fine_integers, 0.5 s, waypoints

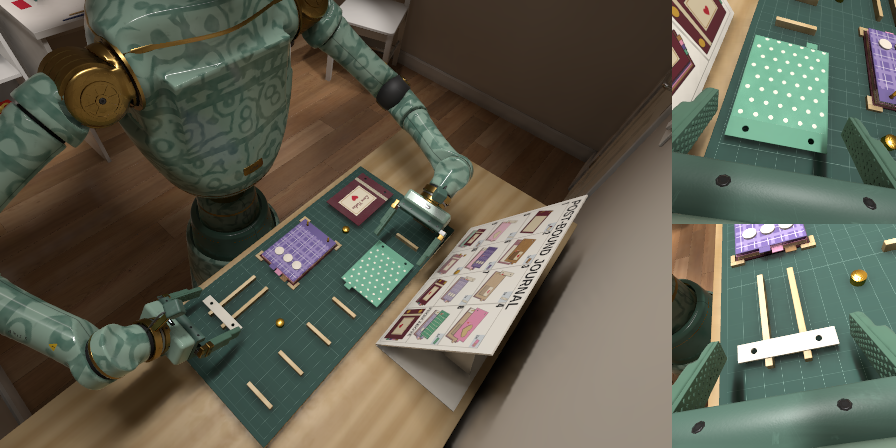R 364 -291 63, 1 81 -59, 100 0 1, 110. L 536 99 66, 1 -84 -55, -100 -1 0, 110. Base. Camera 693 -396 780, -34 49 -80, 74 66 9
36449,-29072,6263,-16574,-16609,-8524,11000,53611,9865,6626,16319,-16186,8817,11000,0,0,0

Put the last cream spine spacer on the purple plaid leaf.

36197,-27840,4001,-16573,-16615,-8511,11000,53617,9878,6629,16319,-16187,8817,11000,0,-3,-1
